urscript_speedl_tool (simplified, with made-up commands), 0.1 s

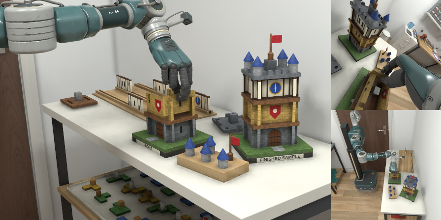R 22 303 1150, 2 100 0, 51 -1 -86, 3, tips 16 37 125, 24 54 126, 7 55 125, -10 43 56, -22 42 51. Base. Camera 438, -1 28 96, 100 4 0

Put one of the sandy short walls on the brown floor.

speedl(in_tool([0.000, -0.005, 0.025, 0.00, 0.00, 0.00]), a=5)
rq_move(255)
set_thumb([0.000, 0.000, 0.000])
set_index([0.000, 0.000, 0.000])
set_middle([0.000, 0.000, 0.000])
set_ring([0.000, 0.000, 0.000])
set_little([0.000, 0.000, 0.000])
set_base([0.000, 0.000, 0.00])
